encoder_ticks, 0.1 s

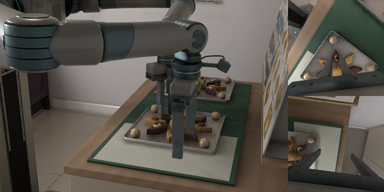R joints 90 44 -93 94 -91 87 -130, 651 -276 94, 1 0 -100, -1 -100 0, 128. L joints 93 18 -105 108 89 -76 -136, 528 18 42, 0 0 -100, 71 70 0, 26. Torso joints 657. Base. Camera 815 -1118 518, -29 90 -34, 95 31 0
3073,2545,994,3113,1018,3037,572,128,3109,2257,851,3273,3056,1188,499,26,657,0,0,2048

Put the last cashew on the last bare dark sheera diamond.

3073,2545,994,3113,1018,3037,573,128,3127,2269,862,3290,3070,1176,508,26,657,0,0,2048
